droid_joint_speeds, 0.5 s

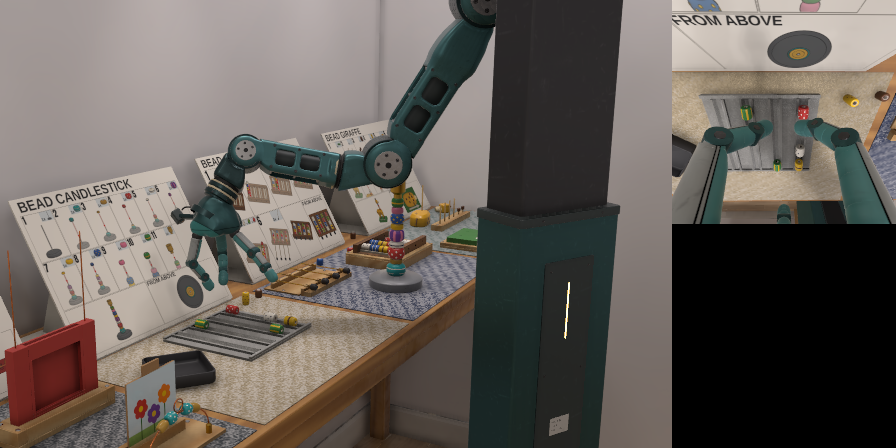R joints -60 23 77 21 -69 151, 279 436 83, -6 -4 -100, -1 -100 4, 91, tips 0 -24 152, 20 12 153, -100 58 134. Torso joints 769. Base. Camera -1174 1095 560, 83 -52 -23, -53 -85 1

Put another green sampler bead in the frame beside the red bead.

[-0.23, 0.18, -0.52, -0.08, 0.40, 0.12, 0.38, 0.000, 0.000, 0.000, 0.000, 0.000, 0.000, 0.000, 0.000, 0.000, 0.000, 0.000, 0.000, 0.000]
